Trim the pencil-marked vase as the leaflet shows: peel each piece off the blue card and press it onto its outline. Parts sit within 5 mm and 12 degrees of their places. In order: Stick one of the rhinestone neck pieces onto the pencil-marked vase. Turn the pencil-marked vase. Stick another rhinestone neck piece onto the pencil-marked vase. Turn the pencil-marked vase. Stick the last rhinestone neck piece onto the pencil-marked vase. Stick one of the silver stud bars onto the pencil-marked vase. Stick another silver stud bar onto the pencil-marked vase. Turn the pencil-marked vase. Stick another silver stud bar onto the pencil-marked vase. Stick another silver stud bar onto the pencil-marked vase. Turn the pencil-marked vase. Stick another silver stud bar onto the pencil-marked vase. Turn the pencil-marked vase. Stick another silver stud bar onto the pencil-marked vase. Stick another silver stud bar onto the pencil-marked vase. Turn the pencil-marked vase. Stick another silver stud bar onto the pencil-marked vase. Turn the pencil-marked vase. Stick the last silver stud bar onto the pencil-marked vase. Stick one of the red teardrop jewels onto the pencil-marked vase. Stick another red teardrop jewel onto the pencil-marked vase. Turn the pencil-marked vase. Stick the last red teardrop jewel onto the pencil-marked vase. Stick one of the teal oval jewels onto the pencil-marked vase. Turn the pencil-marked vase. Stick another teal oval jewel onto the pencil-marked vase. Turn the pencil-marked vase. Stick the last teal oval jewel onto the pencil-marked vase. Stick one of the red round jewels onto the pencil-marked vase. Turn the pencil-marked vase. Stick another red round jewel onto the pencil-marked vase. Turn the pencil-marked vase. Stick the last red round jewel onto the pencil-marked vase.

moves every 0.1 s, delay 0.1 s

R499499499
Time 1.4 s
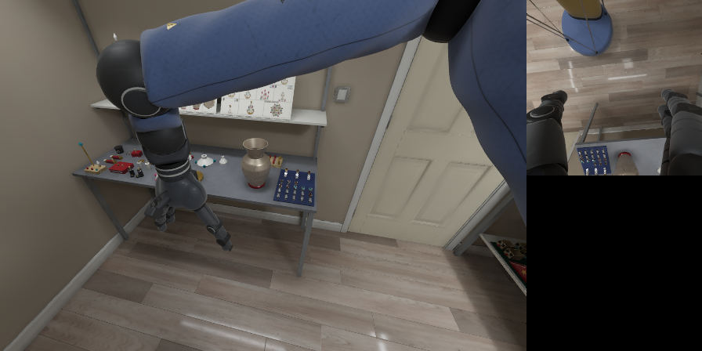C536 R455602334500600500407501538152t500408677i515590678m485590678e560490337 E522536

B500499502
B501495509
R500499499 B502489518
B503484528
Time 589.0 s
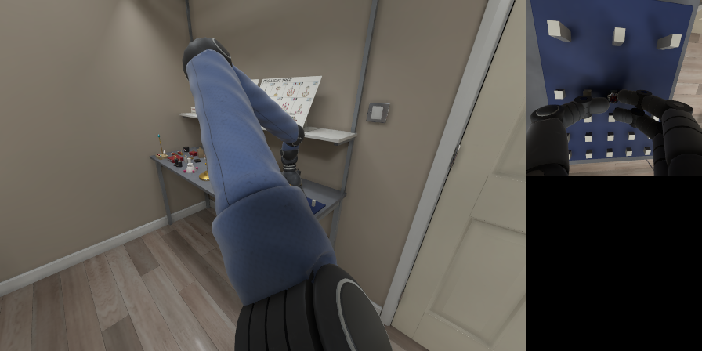C523 R531627466508599493571490430008t500481659i515514661m485509659e463485394 E428522

R491479496503499496500
R486483499509498489500e451505478
R480488501514498483500
R475490501517498480500
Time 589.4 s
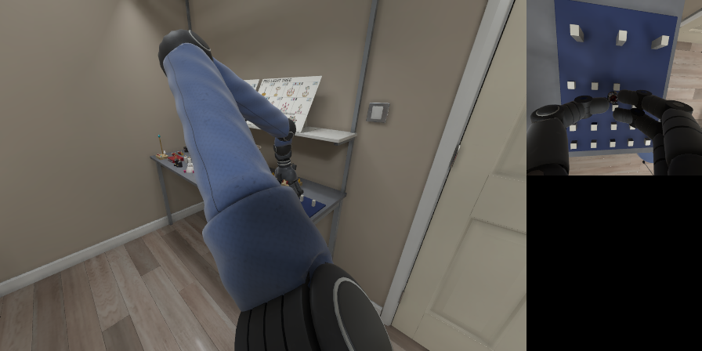C523 R527620466518598501571488430008t500481659i515514661m485509659e453482387 E428522

R472491500519498479500
R468493499520498479500
R464494498520498480500e416555445
R461497497519498480500e423562442
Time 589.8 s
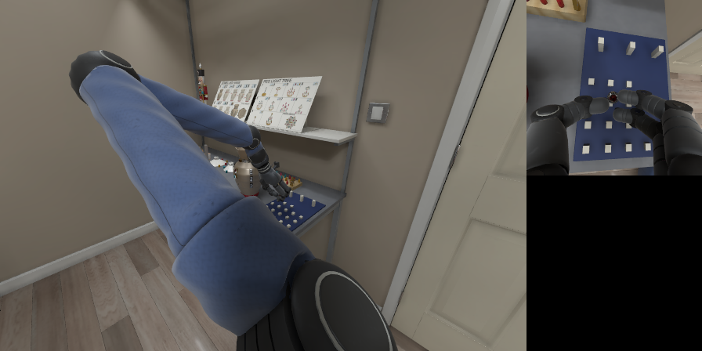C523 R516616468544586527569487429008t500481659i515514661m485509659e417496368 E428522

R458498496519499480500e430569439
R455500497520499480500
R452501498521499480500
R450502500521500480500
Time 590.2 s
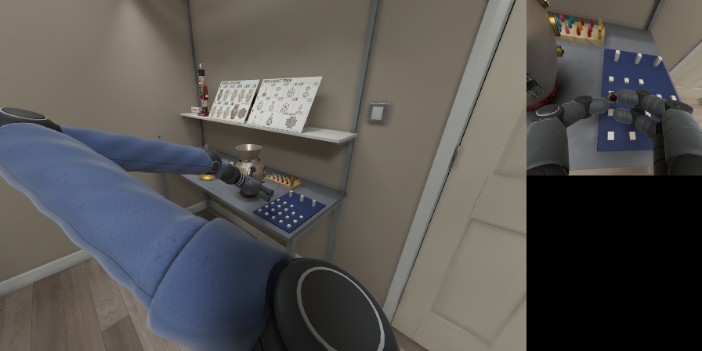C523 R499615468563561548567488426008t500481659i515514661m485509659e389521342 E428522

R449503503521501480500e468592446
R450504506522501480500e479591455
R452504511522501480500
R454505516521502480500
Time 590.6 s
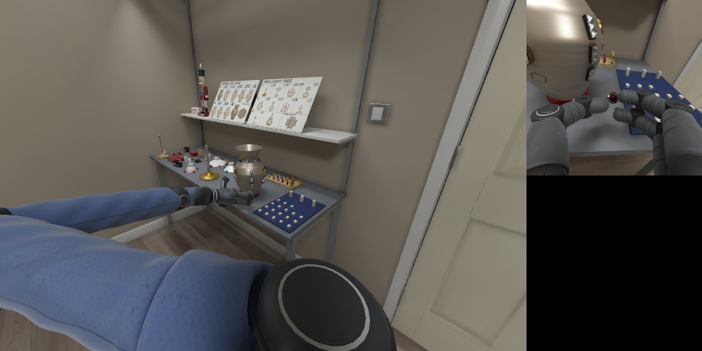C522 R479615470576525560563493423008t500481659i515514661m485509659e375556320 E428522

R458504523521503481500
R464503531521503482500
R473501534519503483500e525580528
R483501531515502486500
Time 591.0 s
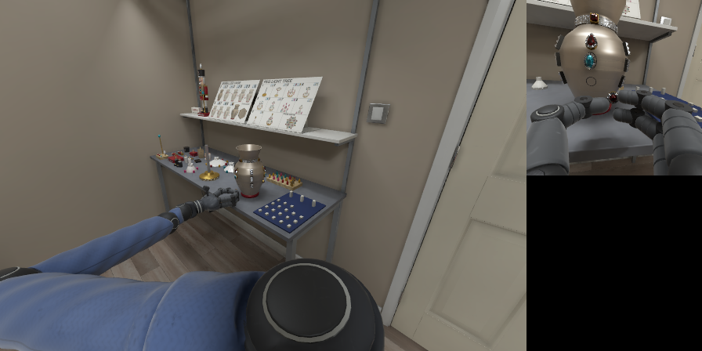C522 R462616481581489558558500419008t500481659i515514661m485509659e378590317 E428522

R491499523510501490500
R497497512
R499497503502500498500
hold
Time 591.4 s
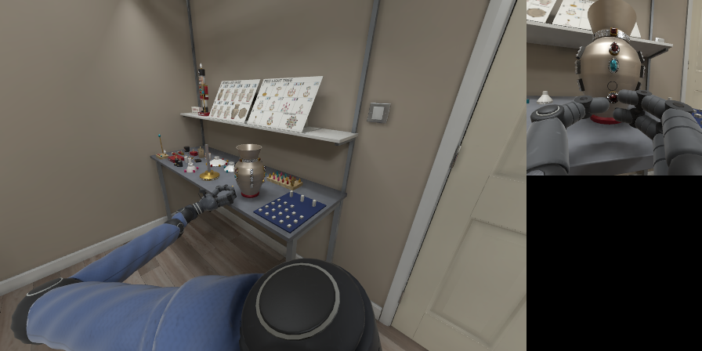C523 R458616488580473554557502418008t500481659i515514661m485509659e385608326 E428522

R501498499
hold
hold
hold
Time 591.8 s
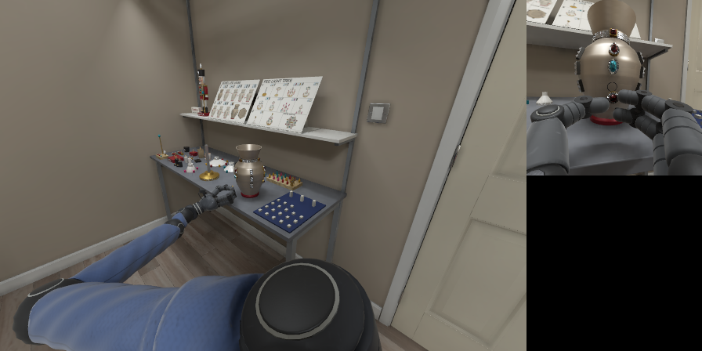C523 R458616489580473554557502418008t500481659i515514661m485509659e385609326 E428522

R501497499
hold
R501498499
hold
R501498500
R507494504501499500500
R514489508
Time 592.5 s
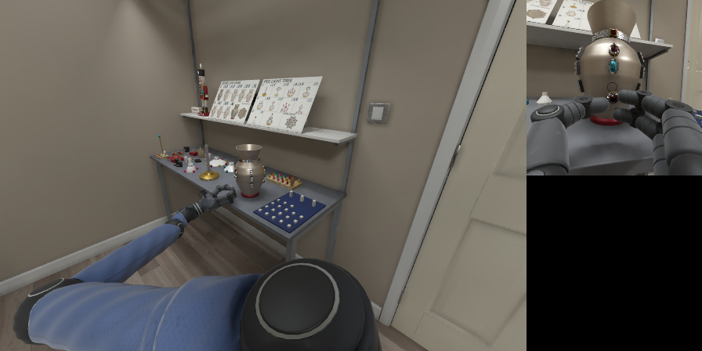C523 R459616489580473554557502418008t500481659i515514661m485509659e386609327 E428522

R516489509501499500500
R512492508
R509495506
R507495505
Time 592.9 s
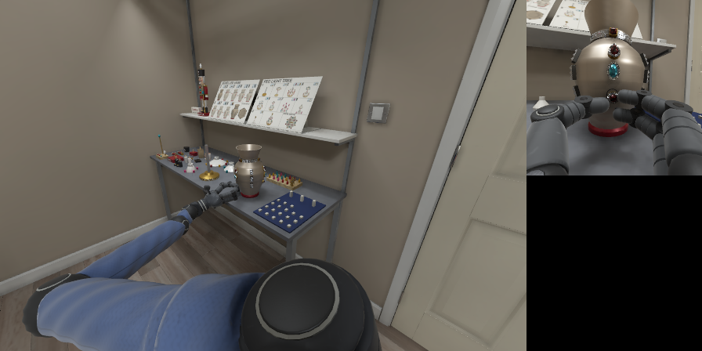C523 R464612493579472555558503418008t500481659i515514661m485509659e387609330 E428522

hold
hold
R502498499
hold
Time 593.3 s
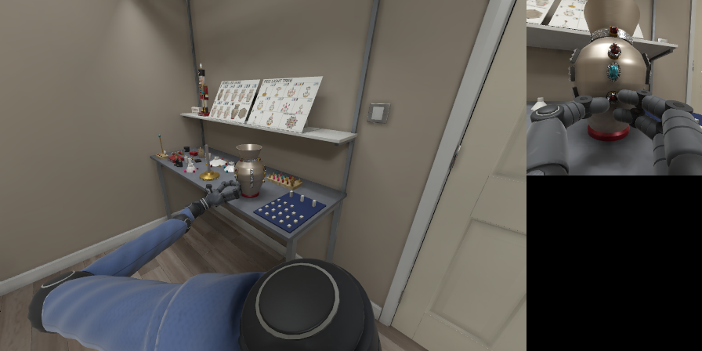C523 R465612494579472555558503418008t500481659i515514660m485509659e387609332 E428522

hold
hold
R501498499
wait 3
Ri500497499
R502498500501500501500t500501500i500499500
Rt500499500i500501500m500501500
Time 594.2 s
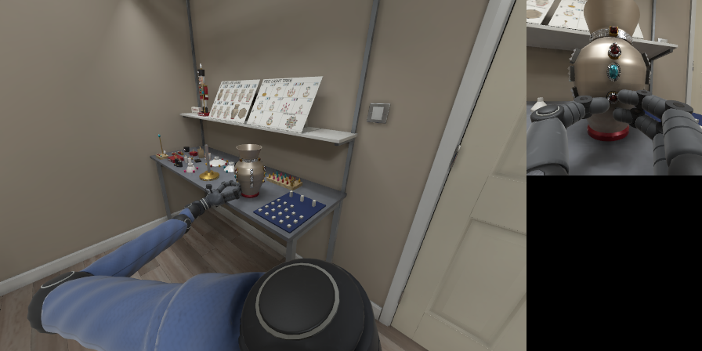C523 R465612494579472555558503418008t500481659i515514660m485509659e387609332 E428522

R502498500500500500500t500497500i500502500m500503500
R498499497t500496500i500504500m500504500
R494500493t500495500i500506500m500506500
R487503488t500495500i500507500m500511501
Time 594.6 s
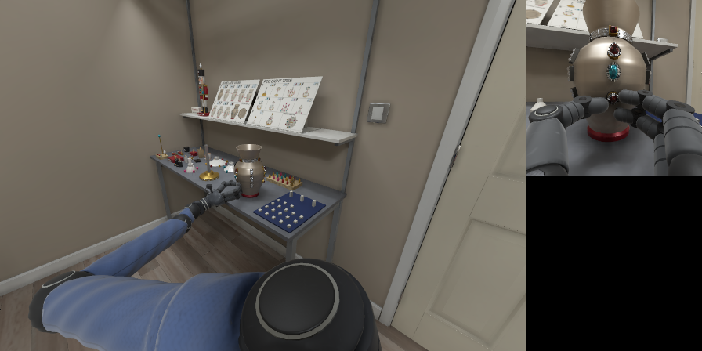C523 R465612494579472555558504418012t500479658i515516660m485511659e387609332 E428522

R484504485t500498500
R489503489
R497500495t500501500
hold
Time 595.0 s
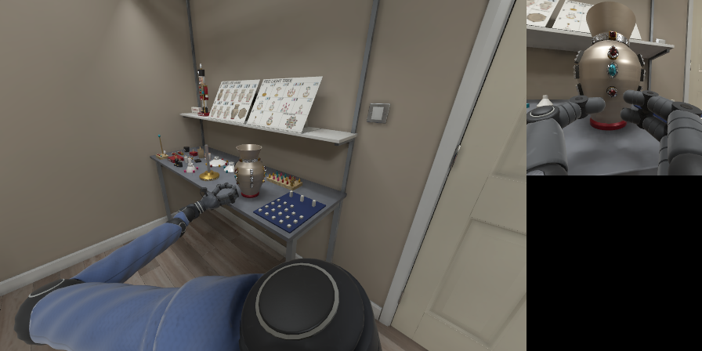C523 R460614489579472555558504419025t500475658i515523661m485521660e386610327 E428522

hold
hold
hold
R499498498
hold
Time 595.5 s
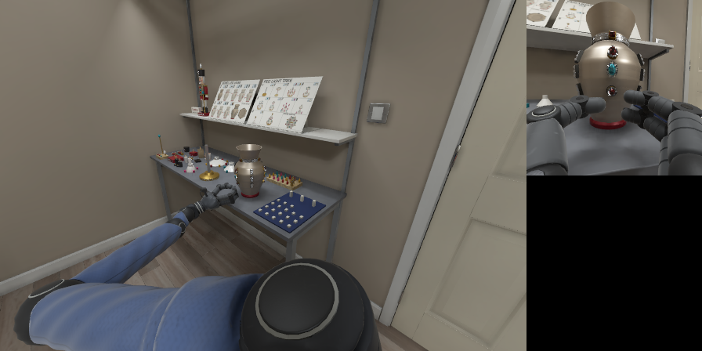C523 R460614489579472555558504418024t500476658i515523661m485522660e386610327 E428522

hold
hold
R491493490500499500500t500496500i500503499m500504500
R479487479501498501500t500490501i500510500m500511500
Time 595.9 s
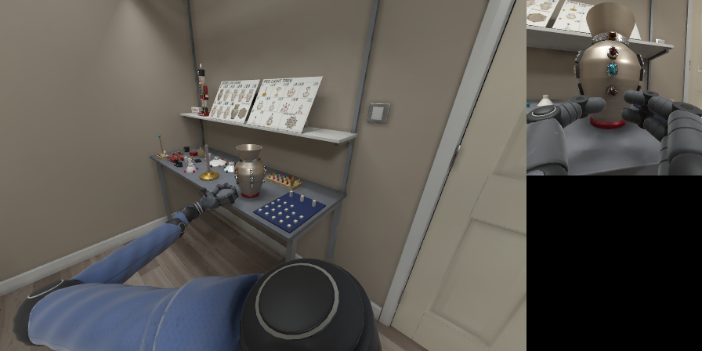C523 R459614489579472555558504418024t500476658i515523661m485522660e386610326 E428522

R465480466
R459477460i500507500e486486460
R463479463500501499500t500498500e489488466
R473484473499503499500e494493478
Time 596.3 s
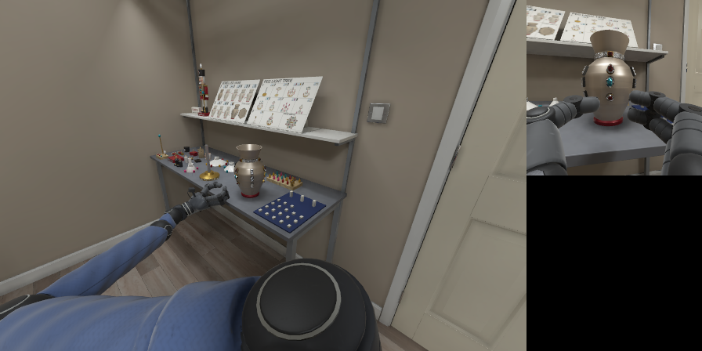C523 R447608477578472556560505420043t500466659i515532660m485532660e380605312 E428522

R487491486
hold
R501498498
hold
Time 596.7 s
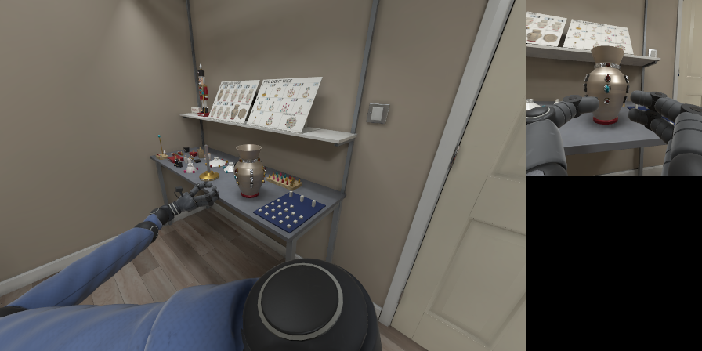C522 R440604470579473555558503419045t500466659i515533660m485533660e378602305 E428522

hold
hold
hold
hold
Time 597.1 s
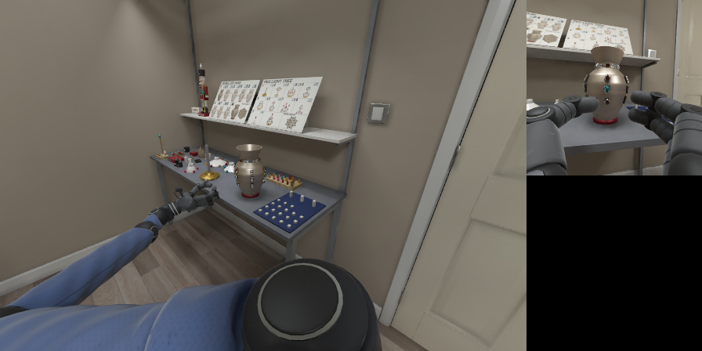C522 R440604470579472555558503418045t500466659i515533660m485533660e379602305 E428522

hold
hold
hold
hold
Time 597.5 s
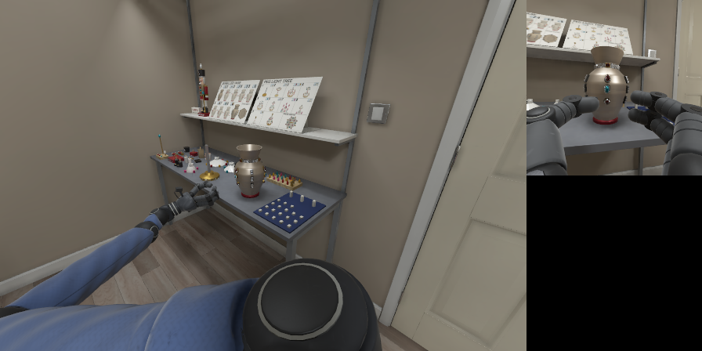C522 R440604470579472555558503418045t500466659i515533660m485533660e379602305 E428522

hold
hold
hold
hold
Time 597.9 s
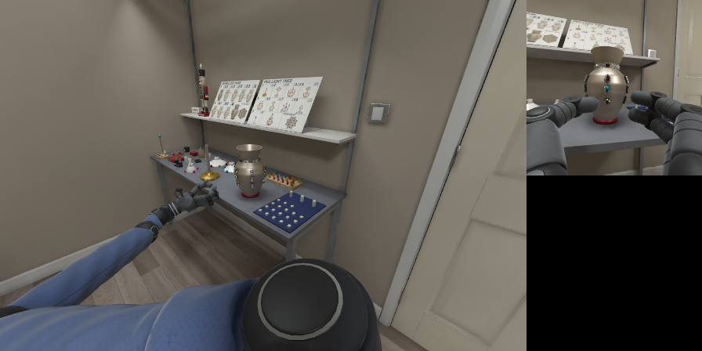C522 R440604470579472555558503418045t500466659i515533660m485533660e379602305 E428522

done
